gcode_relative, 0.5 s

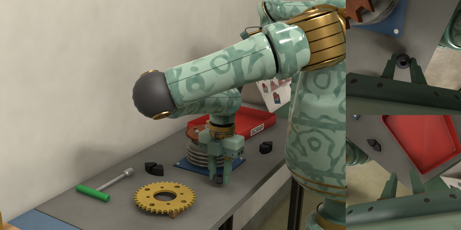R 352 -302 1058, -1 0 -100, 86 -51 -1, 30. L 291 127 873, 0 0 -100, -100 0 0, 30. Base. Camera -196 1081 1402, 53 -79 -32, -83 -56 0

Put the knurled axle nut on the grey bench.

T2 G91 G1 X0.8 Y0.1 Z-15.3 A0.1 B0.1 C-0.2 S23.7
